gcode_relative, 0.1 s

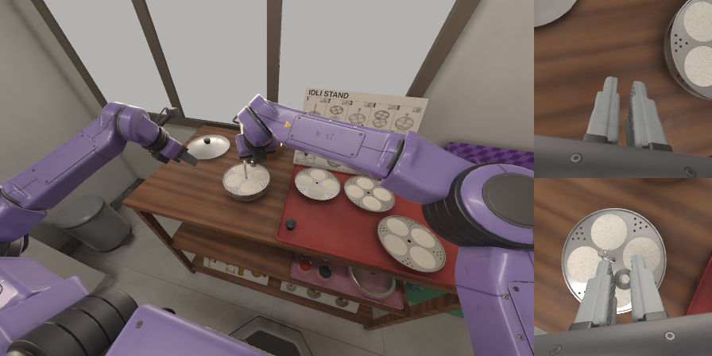R 526 190 944, 44 30 -84, 57 -82 0, 19. L 493 395 911, 49 -18 -85, -35 -94 0, 14. Base. Head 17 45. Camera 128 24 1285, 68 21 -71, 29 -96 0

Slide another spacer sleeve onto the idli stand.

T1 G91 G1 X2.8 Y7.7 Z1.7 A0.0 B0.0 C0.4 S0.0
